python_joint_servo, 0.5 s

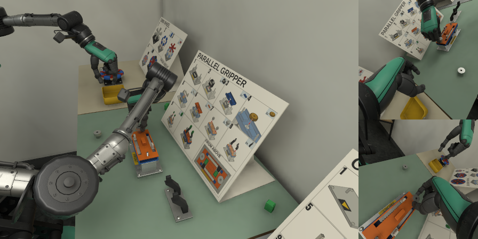R joints 70 12 -55 75 87 -89 -59, 489 55 908, 0 0 -100, -39 92 0, 8, tips 16 30 124, 16 63 125, 7 44 70, -10 40 62, -21 39 56. L joints 88 94 -73 134 87 -57 12, 416 263 982, 1 0 -100, -87 49 -1, 20, tips 15 -22 124, 15 -71 125, 6 -43 74, -9 -40 66, -21 -39 59. Torso joints 227. Base. Camera 406 -577 1342, 27 79 -55, 95 -31 2
right.servo_j([1.223, 0.212, -0.954, 1.316, 1.518, -1.560, -1.030])
right.gripper.move(0.008)
right.move_thumb(0.016, 0.030, 0.124)
right.move_index(0.016, 0.063, 0.125)
right.move_middle(0.007, 0.044, 0.070)
right.move_ring(-0.010, 0.040, 0.062)
right.move_little(-0.021, 0.039, 0.056)
left.servo_j([1.528, 1.640, -1.274, 2.332, 1.523, -1.001, 0.215])
left.gripper.move(0.020)
left.move_thumb(0.015, -0.022, 0.124)
left.move_index(0.015, -0.071, 0.125)
left.move_middle(0.006, -0.043, 0.074)
left.move_ring(-0.009, -0.040, 0.066)
left.move_little(-0.021, -0.039, 0.059)
torso.move(0.227)
base.move(0.000, 0.000, 0.000)

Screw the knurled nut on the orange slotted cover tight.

right.servo_j([1.156, 0.297, -0.939, 1.503, 1.388, -1.419, -0.687])
right.gripper.move(0.000)
right.move_thumb(0.020, 0.062, 0.110)
right.move_index(0.021, 0.031, 0.110)
right.move_middle(0.007, 0.044, 0.064)
right.move_ring(-0.010, 0.041, 0.058)
right.move_little(-0.021, 0.040, 0.052)
left.servo_j([1.527, 1.639, -1.275, 2.330, 1.523, -1.001, 0.214])
left.gripper.move(0.019)
left.move_ring(-0.009, -0.040, 0.065)
